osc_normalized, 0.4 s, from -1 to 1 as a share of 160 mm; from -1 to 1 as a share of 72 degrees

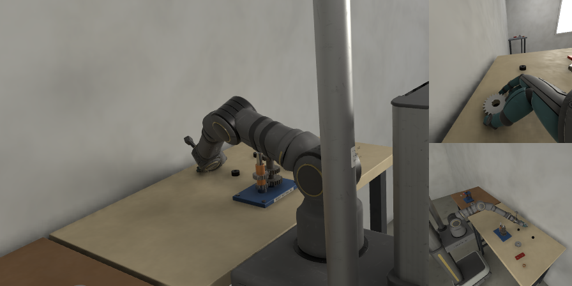R 677 -301 11, 78 -17 -60, -22 -98 0, 34, tips 13 6 105, 12 68 105, 6 37 63. Base. Camera -487 876 624, 66 -69 -31, -74 -66 -11

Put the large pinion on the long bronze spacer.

[-0.001, -0.004, -0.002, -0.007, 0.002, 0.000, 0.60, 0.005, 0.070, -0.006, 0.011, -0.067, -0.012, 0.000, 0.000, -0.017, 0.000, 0.000, 0.000]
